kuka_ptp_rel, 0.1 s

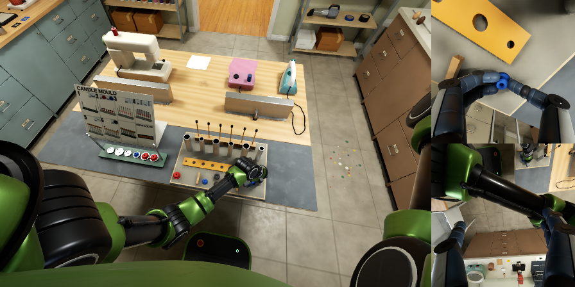R joints 29 79 128 20 115 -14, 233 -344 1587, 0 0 -100, 100 0 0, 126, tips 0 -75 146, 12 74 147, -12 74 147. L joints -40 8 80 18 -51 151, 441 -115 875, 0 1 -100, 46 -89 -1, 12, tips 0 15 130, 12 -13 131, -12 -14 131. Torso joints 779. Base. Head 10 59. Camera 100 10 1769, 51 9 -86, 18 -98 0

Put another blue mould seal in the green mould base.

L: GRIP(0.0)
L: SET_thumb({thumb_x 0.0, thumb_y -2.2, thumb_z -1.5})
L: SET_index({index_x 0.0, index_y 1.3, index_z -0.4})
L: SET_middle({middle_x 0.0, middle_y 1.6, middle_z -0.5})
